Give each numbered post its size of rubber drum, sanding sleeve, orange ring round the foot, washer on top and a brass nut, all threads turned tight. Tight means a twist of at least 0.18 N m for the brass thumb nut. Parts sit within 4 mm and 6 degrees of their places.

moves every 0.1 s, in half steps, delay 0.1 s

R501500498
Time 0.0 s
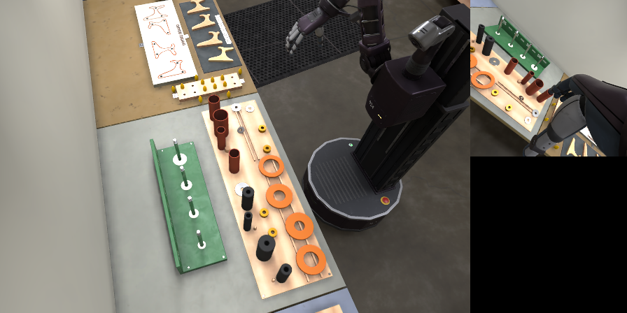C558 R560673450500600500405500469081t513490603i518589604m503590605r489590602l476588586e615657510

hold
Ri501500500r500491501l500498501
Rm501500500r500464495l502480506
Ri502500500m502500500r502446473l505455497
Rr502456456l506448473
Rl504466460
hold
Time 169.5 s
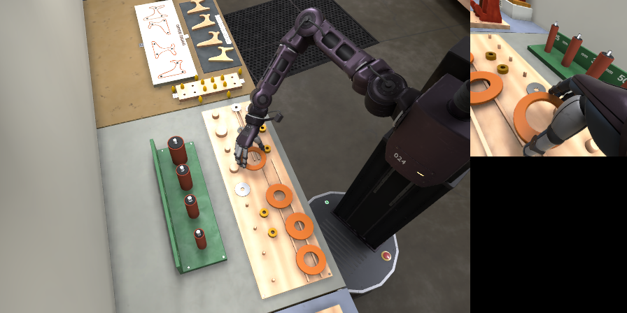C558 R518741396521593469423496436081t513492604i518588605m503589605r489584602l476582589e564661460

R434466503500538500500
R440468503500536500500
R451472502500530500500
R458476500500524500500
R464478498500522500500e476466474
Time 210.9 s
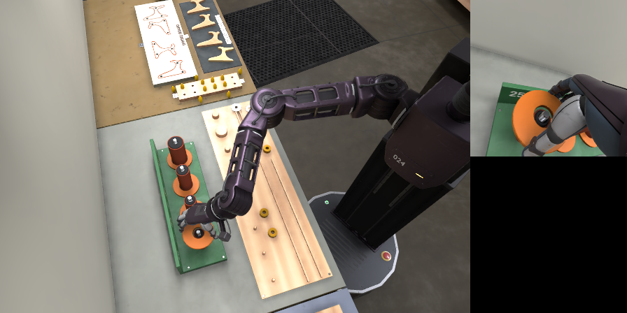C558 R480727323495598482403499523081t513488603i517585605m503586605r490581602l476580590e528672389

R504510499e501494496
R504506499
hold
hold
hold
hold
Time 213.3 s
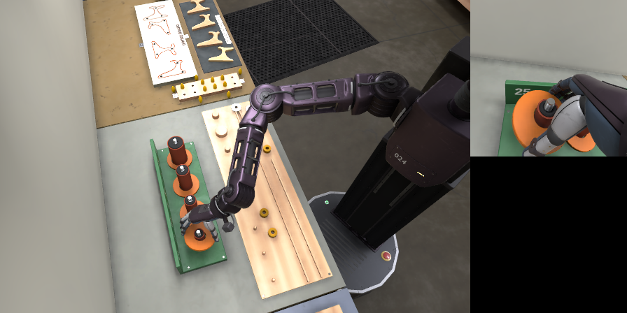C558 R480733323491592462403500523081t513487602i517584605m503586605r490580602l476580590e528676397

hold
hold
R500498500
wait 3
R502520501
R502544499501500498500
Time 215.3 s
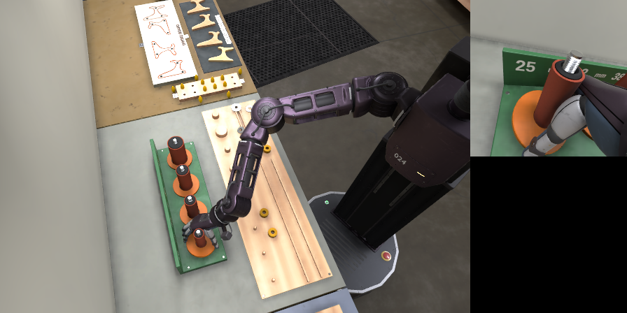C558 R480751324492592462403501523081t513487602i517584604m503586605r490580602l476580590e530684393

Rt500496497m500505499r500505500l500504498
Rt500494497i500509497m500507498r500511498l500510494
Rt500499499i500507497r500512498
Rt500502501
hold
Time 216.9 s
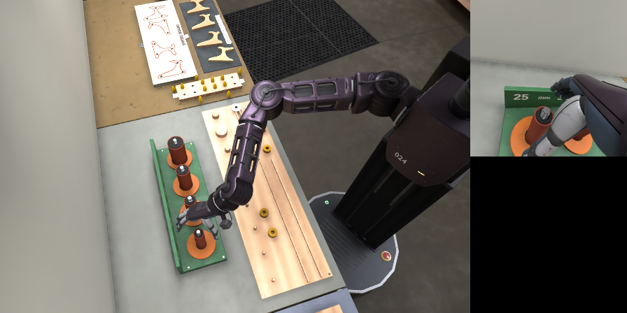C558 R480725323492592462403501523081t513485601i517594602m503594603r490595600l477589585e528672398

R502476499l499503498
Rl500502498
Rl499503498
Rl500502498
hold
Ri500499500m501499500
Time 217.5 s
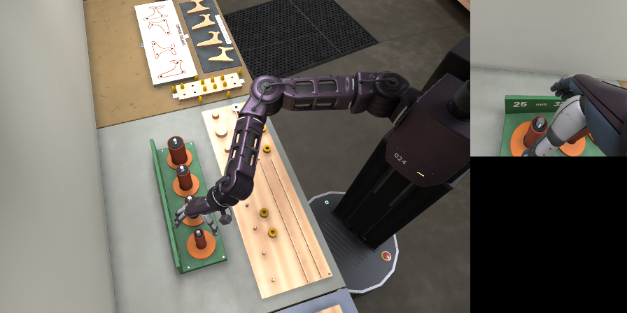C558 R480721323492592462403501523081t513485601i517594602m503594603r489595600l477590584e528670399

Rt500501501i499498501m500486500r500492501l500501500
Rt500503502i497497502m501460491r500467499l500484505
Rt500504502i496496502m501449472r501444479l504455499
Rm502460461r502450458l505445477
Rm501481469r501472460l504462462
Ri499499500r500495477l502485469
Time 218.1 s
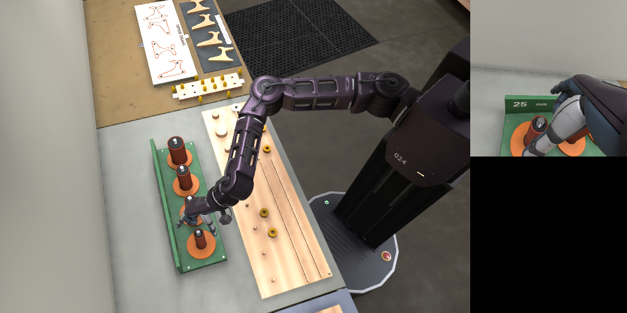C558 R480721323492592462403501523063t513489603i514589604m504539572r491535572l481538575e528670399

Rm500499495r500499494l501499487
Rr501500498l500500495
Rr501500498l500501497
R502496501t500504501i500498501r501500497
R502482501t500510500i499489498r500500498
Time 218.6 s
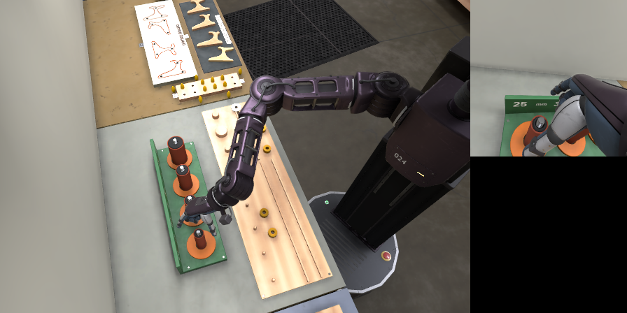C558 R480721323492592462403501523061t513489603i513589604m505537563r492534557l482533551e528670399

R504462501t500514495i500484492l500500499
R509454508502498499500t500513493i500488495
R516460518504496499500t500508499i500496501m500500498r500500498l500500498
R530484539508494500500t500500498i500500497m501500500r500500499l501500500
R545512562513492500500t500500496i500500497e508492562
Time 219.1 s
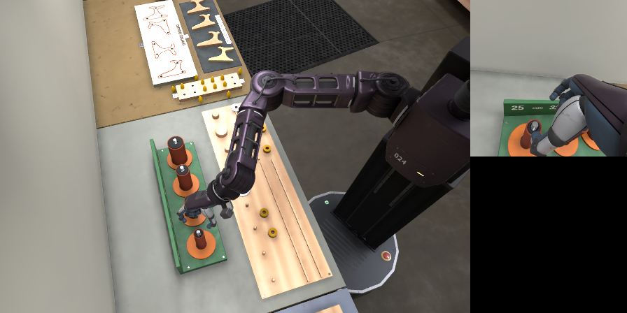C558 R482713326493593464402501521037t513506600i512574601m505537562r492534555l482533549e528667404

R556534577516490499500t500502497i501498498m500499500l501500500
R560546583518488499500t500500497i500501498r500500501l500500501
R559554581520486496500t500500501i500499499l499500500
R556556579520486498500t500497500i500502498
R556558577520488498500t499500500i499500500m500501501
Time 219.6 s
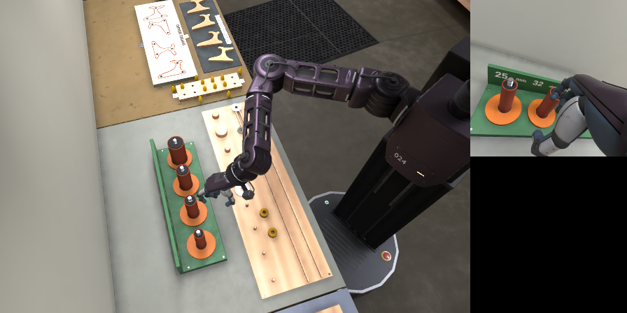C558 R495723346497597477401499511036t513505597i513572597m505536562r492534556l482533550e532669421

R556560577520488498500t500505499i500496500m500501499r500500498l501500499
R555564574518488499500t500501499i500499500m500501501r500500499l501500500
R551568568518488499500t500502500i500497499m500500499l501500500
R544572558518488497500t500503500i500497499m500500497r500500498l500500498e514508527
R534574546516490497500m500500497l500500498e507510510
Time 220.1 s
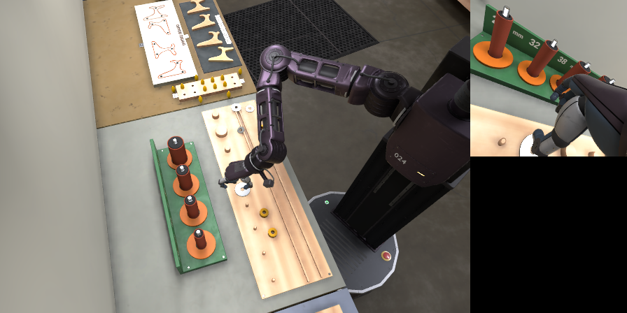C558 R509740366499600494400499500034t513507596i513570596m505537562r492534555l482533550e538672432

R521562529510494499500t500498498i500503499m500500501r500500501l500500501
R513548515m500500503
R506526505
Ri500502500
hold
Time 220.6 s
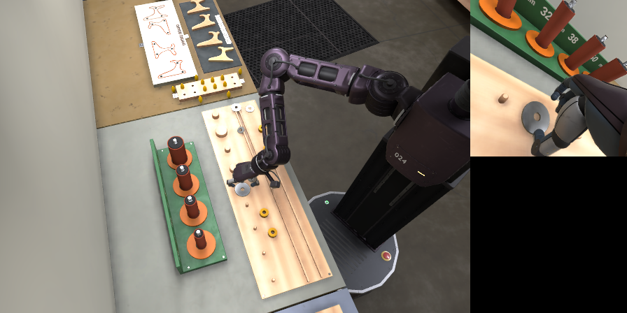C558 R513753372500600500400500496036t513506595i513572595m505537562r492534555l482533550e538675432

hold
hold
R502500499
R501500498
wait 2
R501512498
R501522496
R501526498
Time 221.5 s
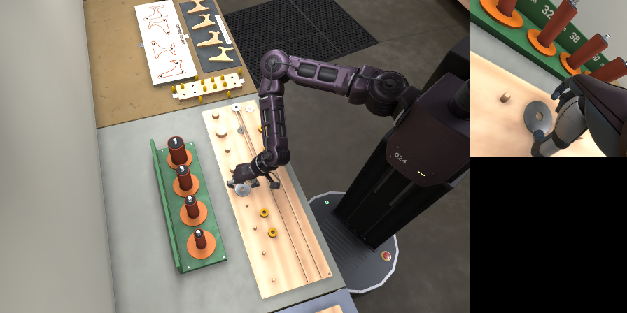C558 R513755371500600500400500496036t513506594i513573595m505537562r492534555l482533550e537676431

R502524499t500503497i500495496
R502518499t500504496
R502512499t500504497i500495497
R502506499t500505498i500496499
Rt500503500i500499500
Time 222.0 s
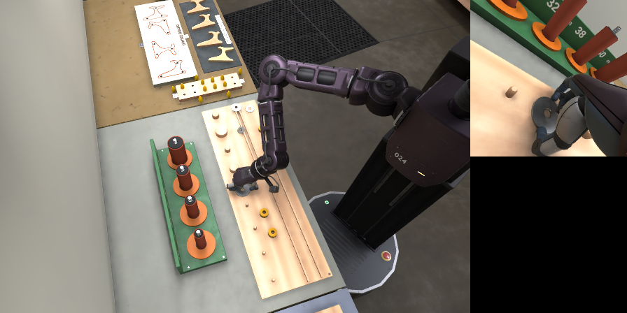C558 R513759371500600500400500496029t513511591i513568591m505537562r492534555l482533550e537678429

Ri501496499m500500499l500500499
R500498500t500503500i501494499m500500498r500500498l500500498
R502496499t500504499i501493499m500500497
R502496499r500500498l500500498
Rt500506499m500500497r500500498
Ri501492499l500500498
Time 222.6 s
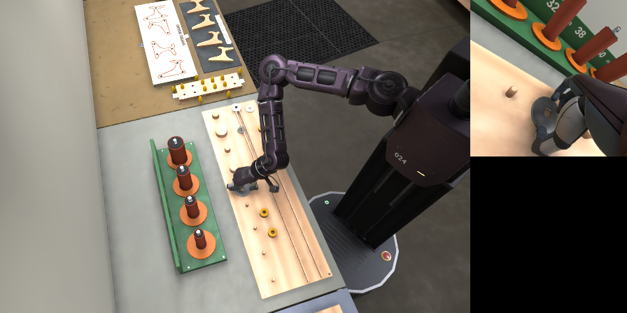C558 R513759371500600500400500496029t513511591i513568591m505537559r492534553l482533548e537678429

hold
Rt500508499i501491498m500500498r500501498l501501498
Rt500508498i501490497m500500498
R502494499t500509498i501489497m500500498r500500498l500501498
R502484499t500510498m500500498r500501498
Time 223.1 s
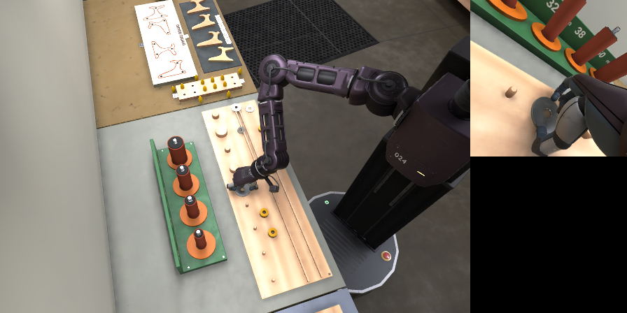C558 R513759371500600500400500496029t513511592i513568592m505537556r492534551l482534545e537678430

R500474500t500511497i502488496
R496468501
R479460508i502487496m500501498r499501498l500501499
R452450522
R431442535
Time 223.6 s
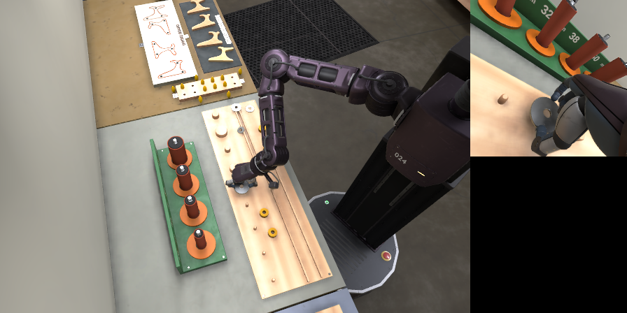C558 R510751373500600500400500496029t514511592i513568592m505538554r492535548l482535544e539673434

R420438540
R415436544
R412436542501500502500
R412438542
R412438542
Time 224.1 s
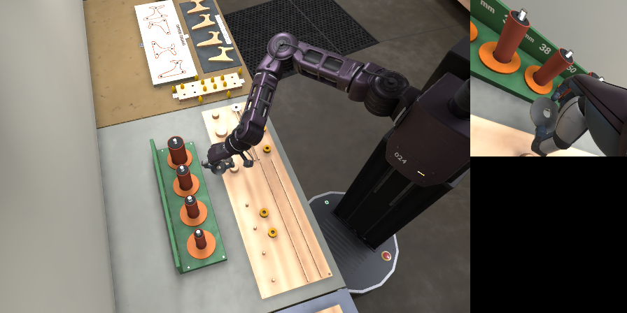C558 R488735384500600500400500496029t514511592i513568592m505538553r491536547l482535543e543668441

R415438544
R413438544
R414442542
R419448538e481488476
R436458531e480490475
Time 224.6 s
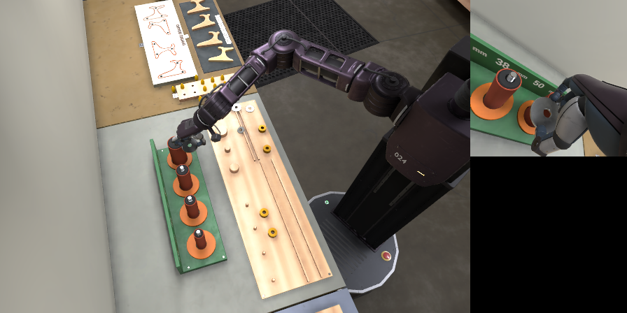C558 R466720395500600500400500496029t514511592i513568592m505538553r491536547l482535543e541666438

R454472522e486492479
R475488514
R491496505
R500498500
hold
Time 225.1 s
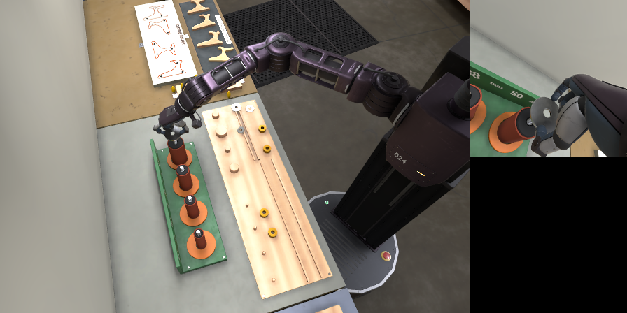C558 R457716400500600500400500496029t514511592i513568592m505538553r491536547l482535543e539665435

hold
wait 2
R504498501
hold
Rt498511497
hold
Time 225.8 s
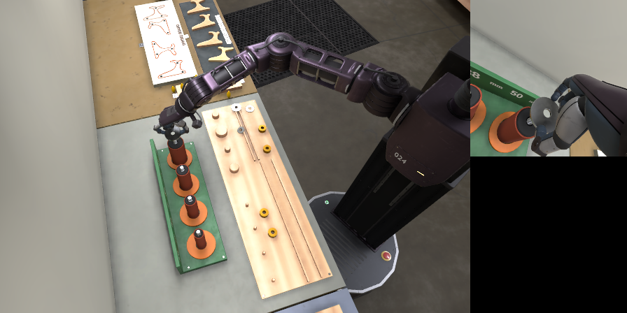C558 R457716400500600500400500496029t514511592i513568592m505538553r491536547l482535543e539665435

hold
R502518499487500500500
R502534499479500498500
R502540501480500497500
R502534501487500500500
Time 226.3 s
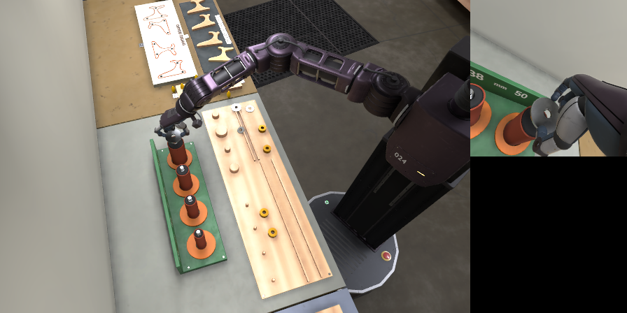C558 R457722400501599490400501496029t512511592i513568592m505538553r491536547l482535543e539666436

R504524499
R504514499
hold
R502500499
hold
